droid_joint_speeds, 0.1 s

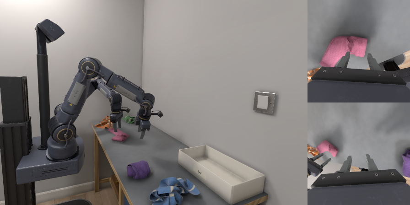R joints -13 24 -39 93 24 71 -27, 458 -268 910, 4 47 -88, -8 -88 -47, 44. L joints 4 45 52 107 -62 77 35, 411 47 854, 12 14 -98, -65 -74 -19, 55. Torso joints 410. Base. Camera 87 -1167 1231, 44 89 -14, 90 -44 4

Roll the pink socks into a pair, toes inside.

[-0.01, 0.00, 0.00, 0.00, 0.00, 0.00, 0.01, 0.60, -0.27, 0.19, -0.29, 0.22, -0.41, -0.16, 0.41, 0.50, 0.000, 0.000, 0.000, 0.00]
